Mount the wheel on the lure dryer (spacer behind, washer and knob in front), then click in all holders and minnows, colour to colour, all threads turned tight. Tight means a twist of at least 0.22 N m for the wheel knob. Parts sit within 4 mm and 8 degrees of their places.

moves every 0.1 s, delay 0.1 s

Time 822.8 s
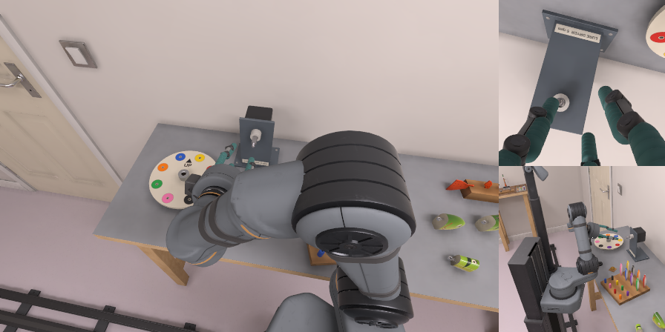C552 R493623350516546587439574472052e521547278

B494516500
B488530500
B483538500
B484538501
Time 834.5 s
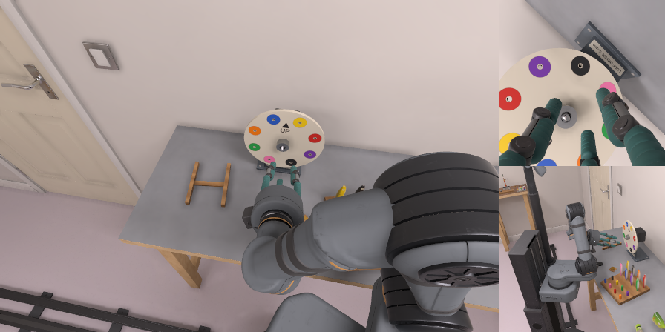C552 R522629342517547587488588455046e543546272

R523508484473493497500
R523511486473492497500
R522515487473491497500
R519518488473491498500
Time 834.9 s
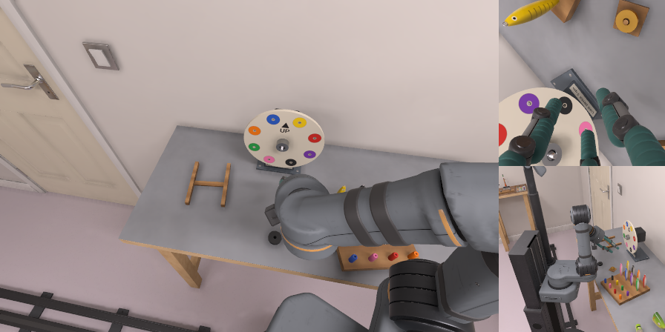C552 R531633334512577563499564423046e566541270

R515521489474490500500
R512524490475490501500
R509525491475489501500
R505524492477490502500
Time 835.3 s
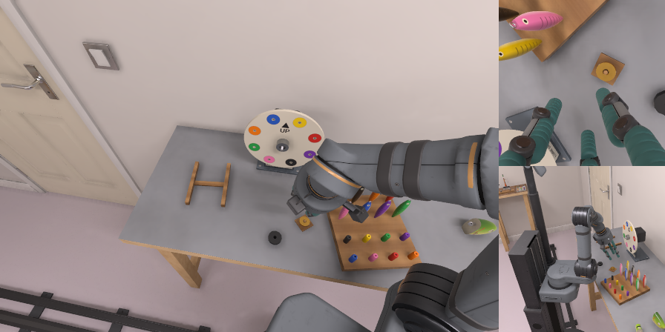C552 R538642329506595530512530405046e569541271

R502521494481491503500
R502517495487493502500
R501514496493496501500
R500510498
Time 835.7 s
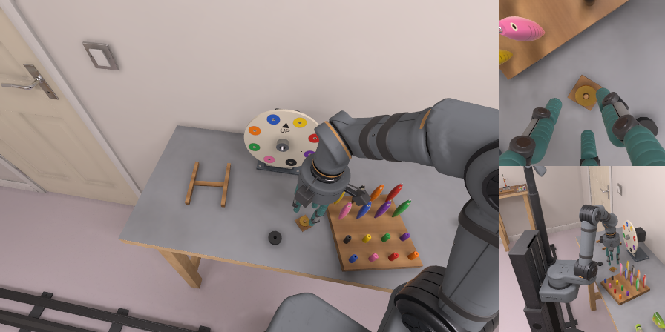C552 R540651327501600502524502403046e565544283

hold
R500500499500500500500
hold
R500500500
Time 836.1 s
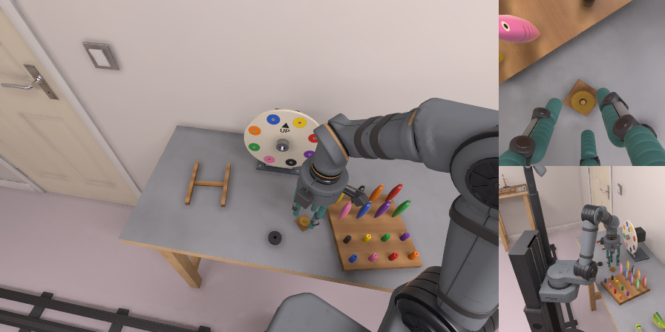C552 R540654326500600500525500403046e564545285

hold
hold
R500501500
hold
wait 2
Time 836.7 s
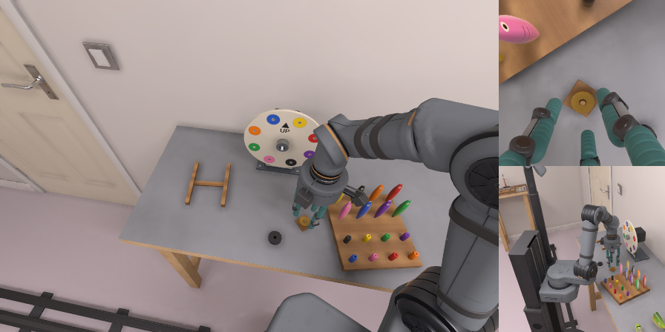C552 R540654326500600500525500403046e564545285

R500504500
R500510500500500501493
R500515500
R500517500
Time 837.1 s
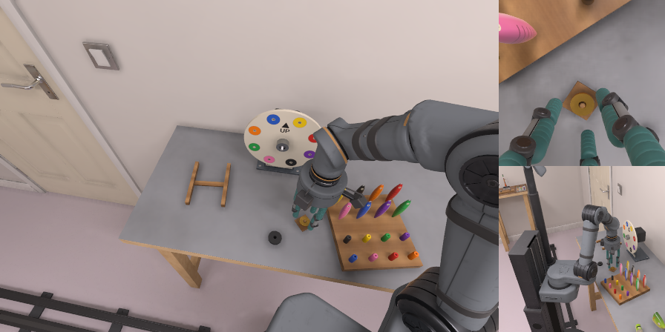C552 R540657326500600500525500403043e564545286

R500514499
R500508500500500500461
R500503500
R500502500
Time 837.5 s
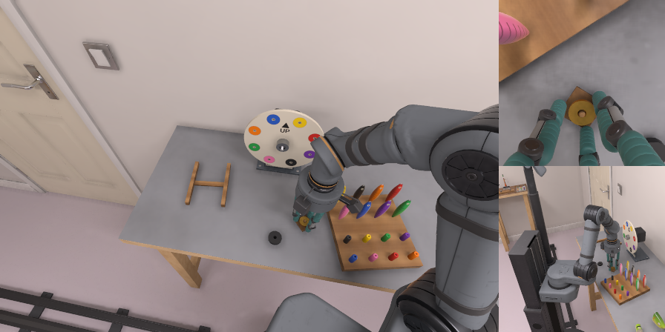C552 R540662326500600500525500403032e562547289

hold
hold
R500496500
R500490500
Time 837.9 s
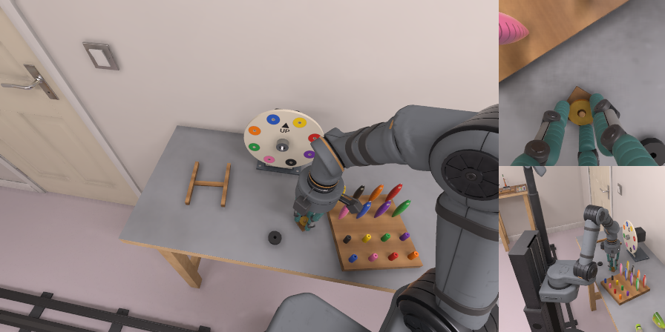C552 R540662326500600500525500403027e562547290

R499483502503498499500
R498480504507497498500
R495479506514494496500
R491480509520491494500
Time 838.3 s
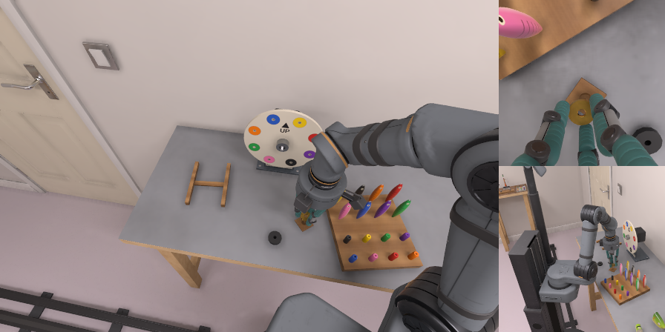C552 R539654327502600508528507404027e564545284

R487481510523489493500
R484482511524489492500
R483483510525490491500
R482483510525490490500
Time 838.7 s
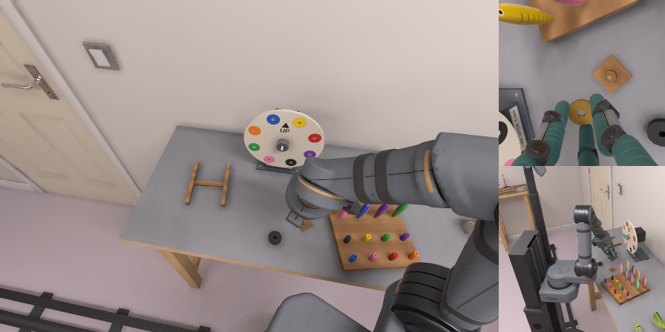C552 R534646332508590542545534418027e564542274

R482481512525491489500e476505495
R483480513524491488500e469509496
R485480513524492488500e464510497
R486480516525492487500e459513498
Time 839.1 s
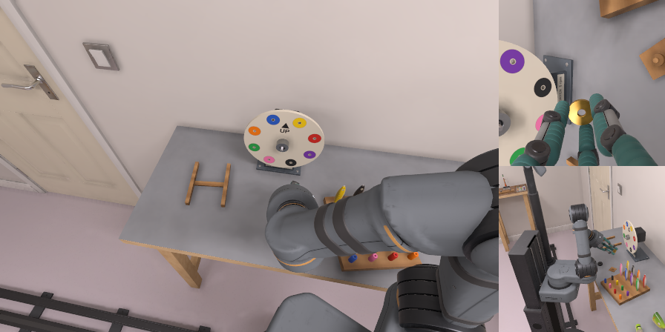C552 R526638336514567573563551441027e554544272

R488481519525494486500
R492483520524495485500
R494485522524496484500
R497487523523497485500
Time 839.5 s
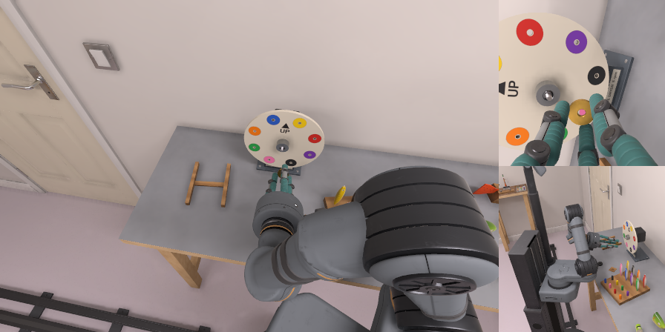C552 R522631344517533593578552467027e536551272

R499491521520498487500
R501494518516499489500
R503497514511500492500
R504499511506500496500
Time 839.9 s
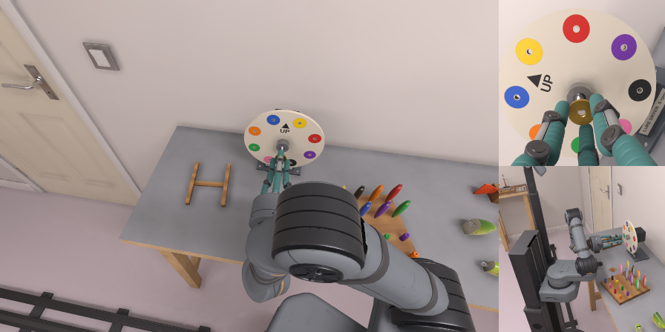C552 R521627353518504598588544482027e518565277

R503499507502500498500
hold
hold
hold
R500501501500501500500
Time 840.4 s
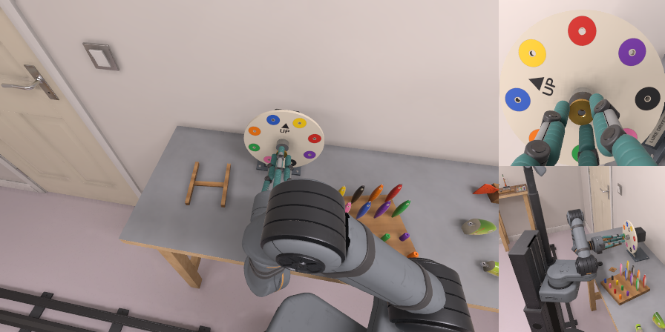C552 R522627355518500598589542484027e516568280

R500501503
R500500504500501500500
R500500504
R501500504
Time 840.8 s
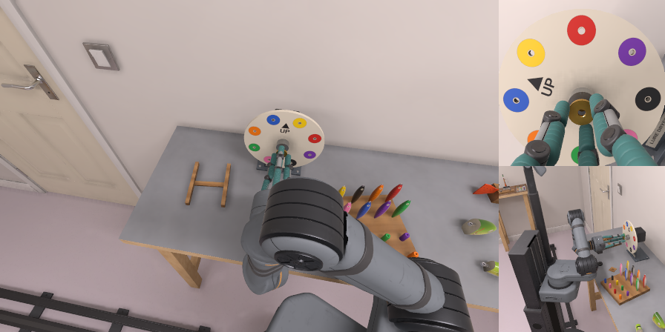C552 R522627356519500598589542483027e516568281

R501500505
R501500505
R501500505
R501500505
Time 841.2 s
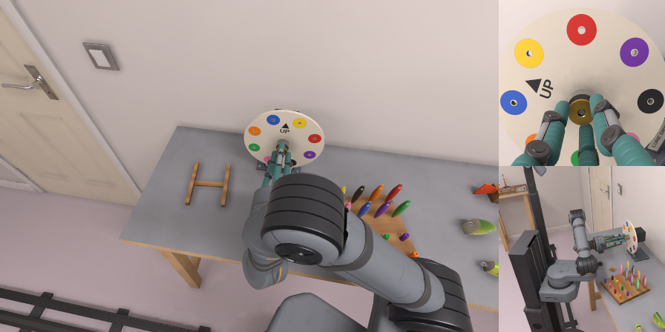C552 R522627358519500598589542482027e516568283

R501500505
hold
hold
hold
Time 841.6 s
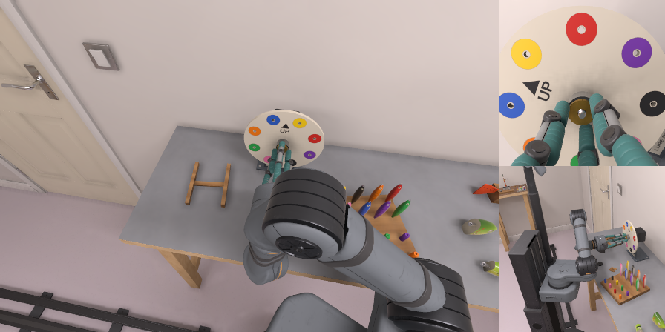C552 R522627360519500598589542482027e517568284

R500500500500500500516
hold
hold
hold
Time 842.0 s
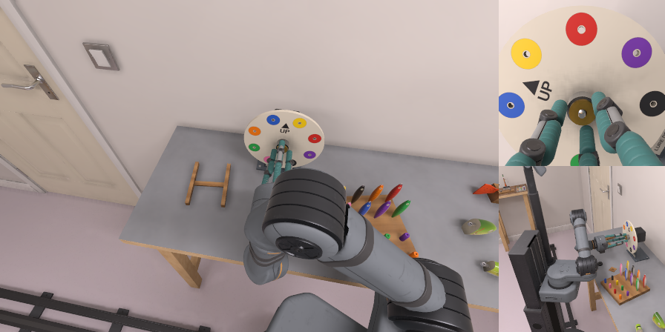C552 R522627360519500598589542483037e517568284

hold
hold
R500500496
R498500489
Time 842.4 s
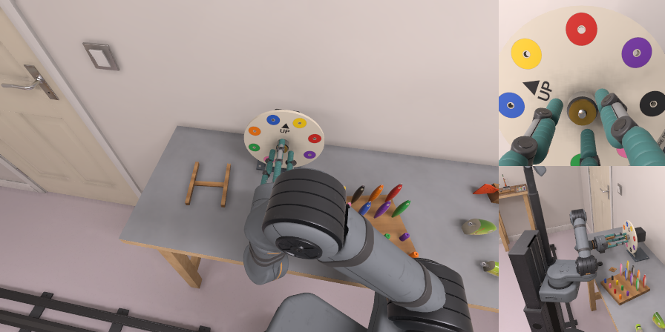C552 R522627360519500598589542482043e517568284

R495502482495500499500
R493506477486500497500
R492509475478499495509
R492511474473498494500
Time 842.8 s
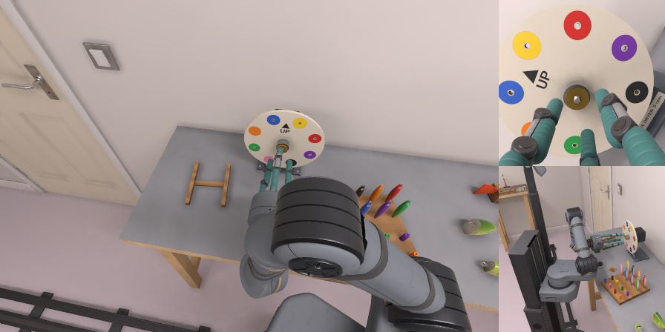C552 R520628352519513597590537477043e518564278

R492512473471497494500
R492511473470496494500
R493510473470495494500
R494510471470493495500
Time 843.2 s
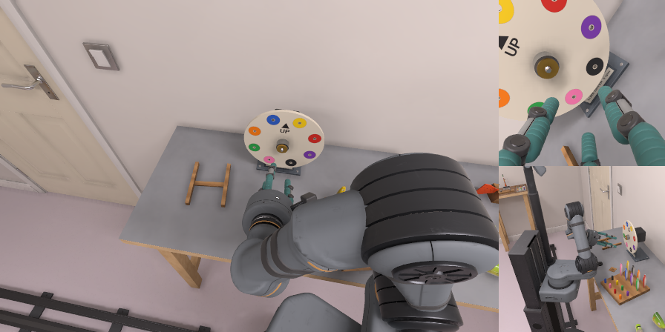C552 R517633340517551585594517471052e535548273

R497511471470492497500
R499512471471491497500
R501514473471490498500
R502517474471490499500
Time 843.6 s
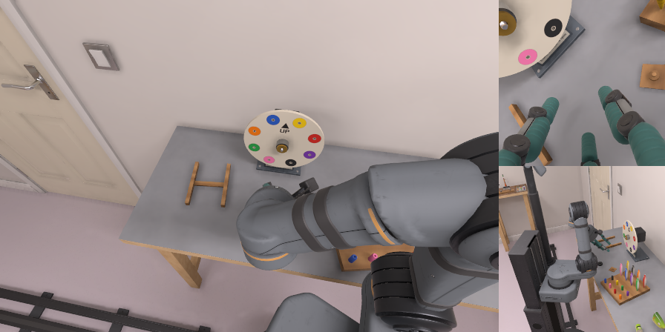C552 R515638327512581557598500480052e551542274

R504520477471489500500
R504523481472489502500
R504523485475490503500
R503520489479491503500
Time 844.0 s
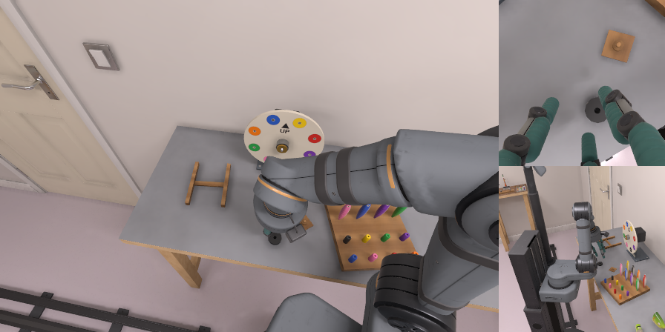C552 R517647317505598521600496496052e556542276

R502517493484493503500
R501514496490495502500
R501510498496498501500
hold
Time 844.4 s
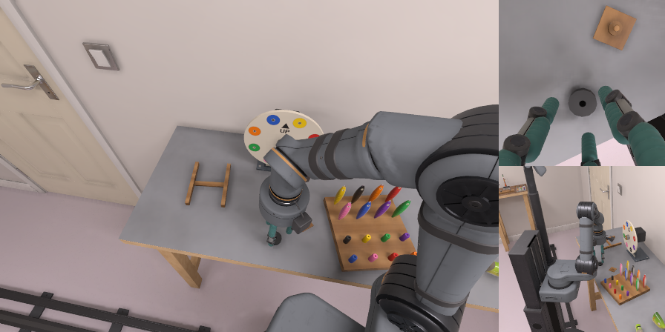C552 R518654315500600500600500506052e553544283

hold
hold
hold
hold
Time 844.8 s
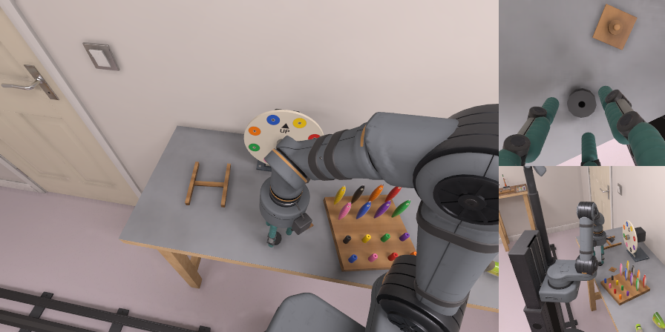C552 R518655315500600501600500506052e553544284

hold
hold
hold
R500505500499500500500
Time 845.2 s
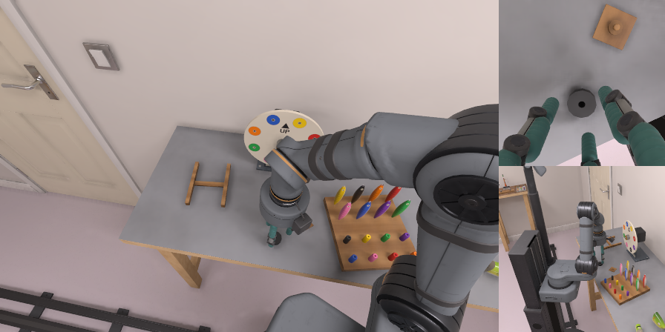C552 R518655315500600501600500506052e553544284

R499510499499500500494
R499515499
R499518499500501501500
R500514499
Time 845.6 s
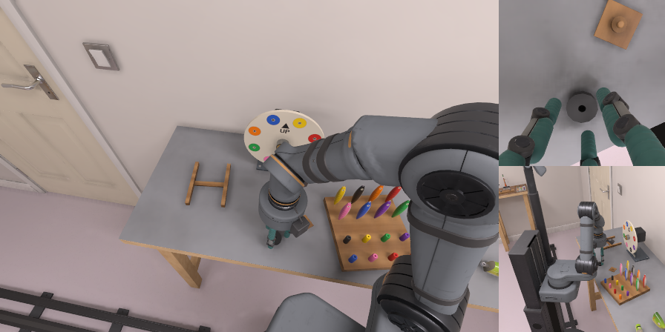C552 R518660314500600500600500506046e550545286

R500508500500500500460
R500503500500500500460
R500502500500500500460
R500501500500500500463
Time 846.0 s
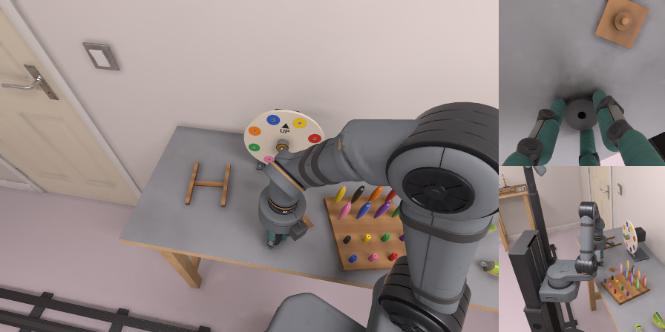C552 R517663314500600500600500505036e548547288

hold
hold
hold
hold
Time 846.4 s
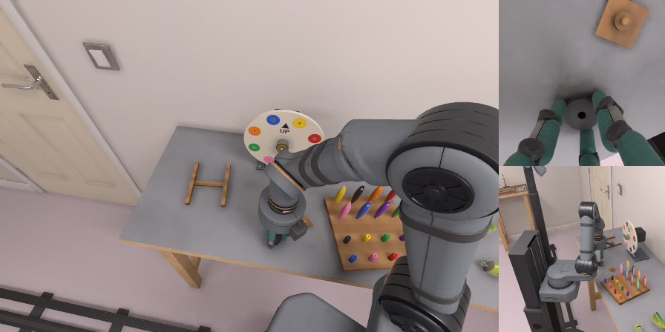C552 R517663314500600500600500505035e548547288

hold
hold
R501496500
R501490501501499500500
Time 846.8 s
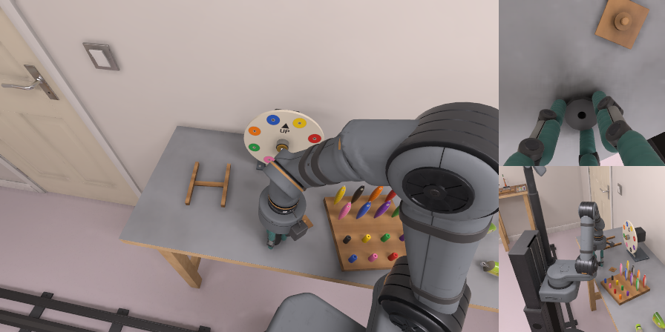C552 R517663314500600500600500505035e548547288

R504484505507492498500
R507482509513484496500
R511481512518477493500
R513481515521473490500
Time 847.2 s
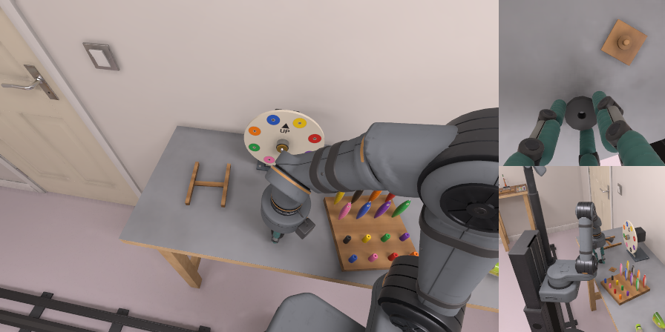C552 R520656317502599513598495522035e553544282

R513481517522472487500
R512481518522472484500e508500484
R509480519522473481500e502504486
R506479519522474480500
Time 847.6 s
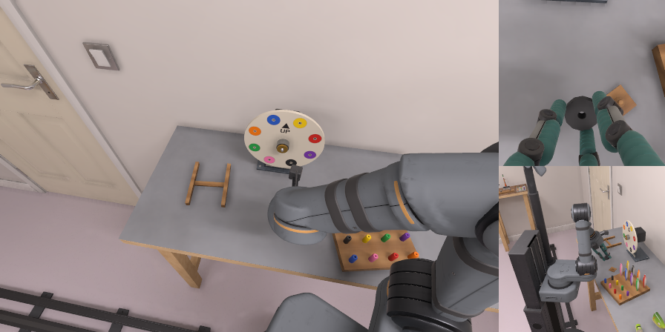C552 R526648324510588547577464553035e558542274

R499479521521476478500
R493480521521478475500
R490480521521480472500e462512497
R490481521521482471500e458517497
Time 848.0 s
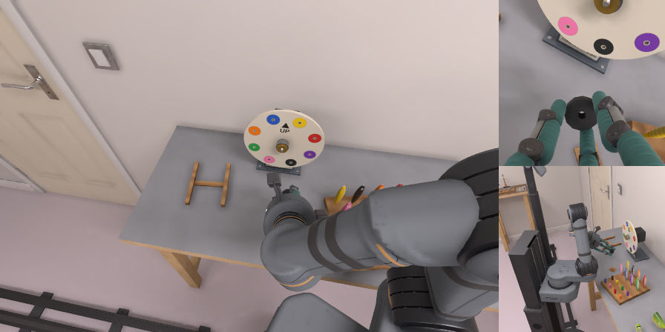C552 R525639333514564575536426556035e552544271

R493482521521485470500
R493483523520486468500
R495485524519490467500
R497487523519493468500
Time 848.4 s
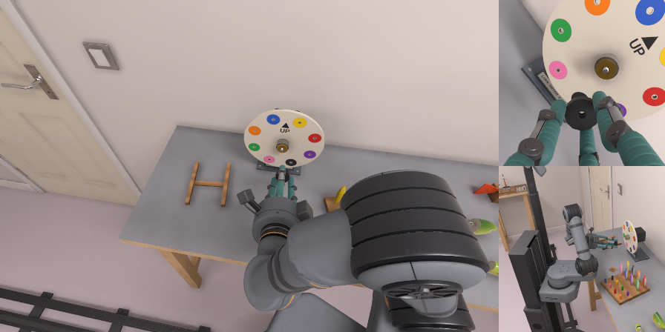C552 R521631342517531593486407534035e533551271

R499490520516495472500
R500493518513498478500
R502496515508499485500
R503498511504500492500
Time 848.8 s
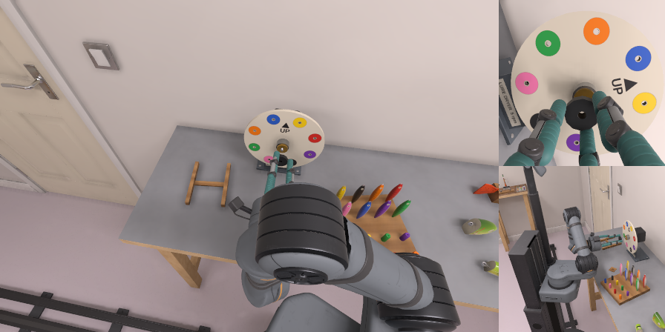C552 R521627351518504598450414512035e514564276

R503499506502500497500
R501500502
hold
hold
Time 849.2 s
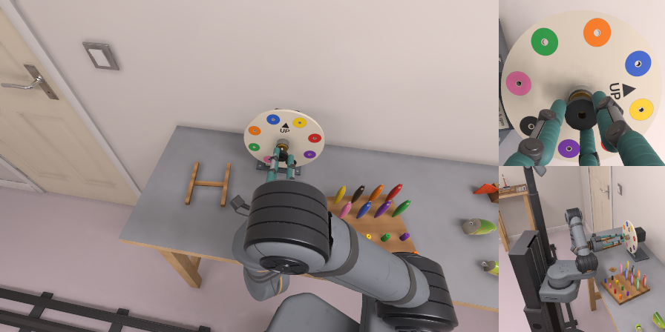C552 R521626353518500598446416510035e511567280

hold
R501500502
R501500504500501500500
R501500505e505500503
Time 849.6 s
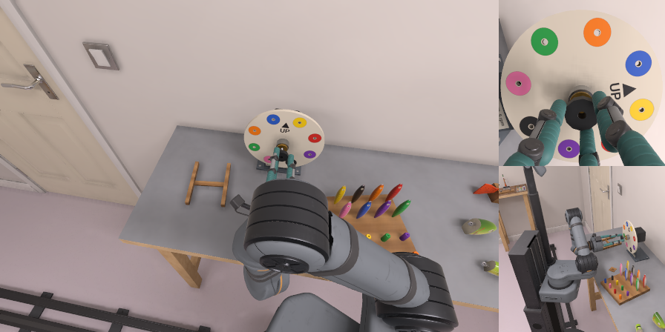C552 R521626354518500598446416510035e511567280

R500500504
R501500503
R501500504
R500500504
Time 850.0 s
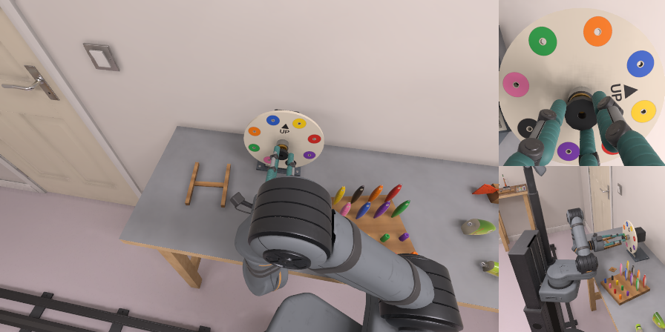C552 R522627356519500598446416511035e512568281

R501500503
hold
hold
R500500501503500515500
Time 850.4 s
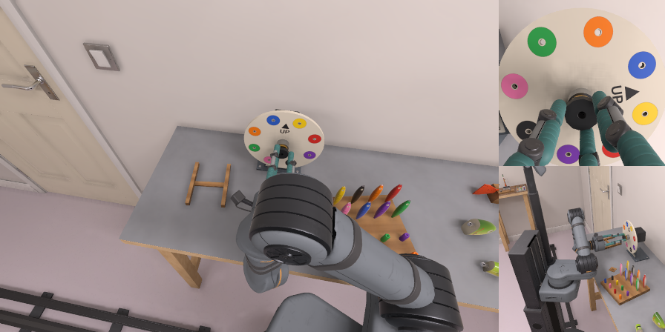C552 R522627357519500598446416511035e513568283

R500500501506500531500
R500500501508500543500
R500500500509500549500
R500500500510500552500e515504495
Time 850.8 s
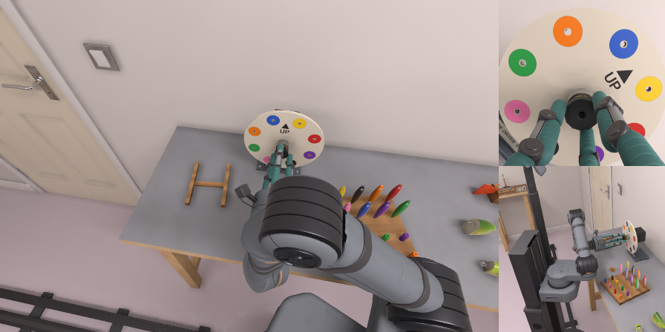C552 R522627357519501598493400502035e515568282

R500500500510501552500
R500500500510501552500
R500500500511501551500
R500500500511501551500
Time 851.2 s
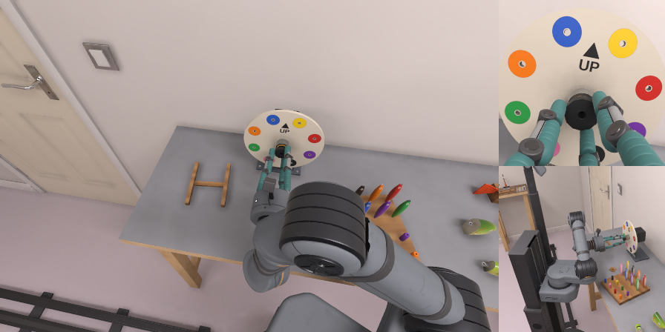C552 R522627357519501598565425488035e521569280

R500500500510501552500
R500500500510501552500
R500500500511501552500e499502500
R500500500511501552500e497501501
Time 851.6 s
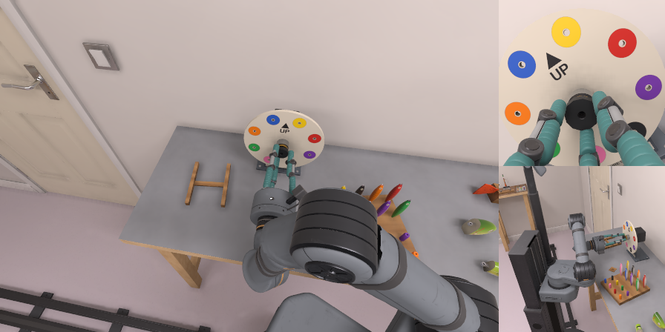C552 R522627357519501598598495481035e525570278

R500500500511501551500e497500501
R500500500511501551500e497501501
R500500500511501552500e499501500
R500500500511501552500e497501501
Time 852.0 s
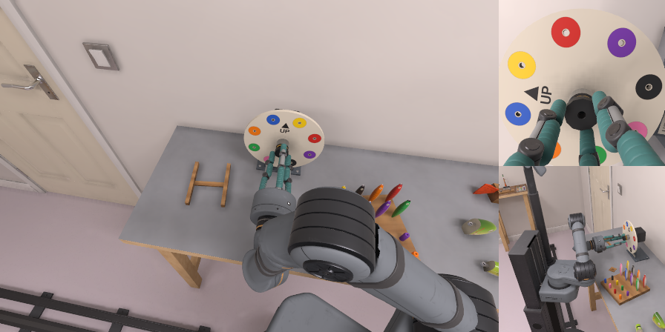C552 R522627357519500598572568486035e524570279

R500500500511501552500
R500500500511501552500e499501500
R500500500511501552500e498499501
R500500500511501551500e497500501
